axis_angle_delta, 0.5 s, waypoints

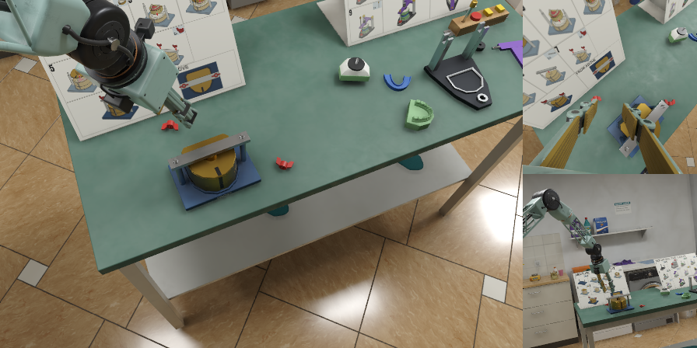R 814 622 145, 26 25 -93, 64 -77 -3, 62. Camera 756 63 832, 21 45 -87, 91 -41 1

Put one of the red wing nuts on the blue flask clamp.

position: -1.3 3.5 -0.4; rotation: 0.48 -0.24 0.84 20.0
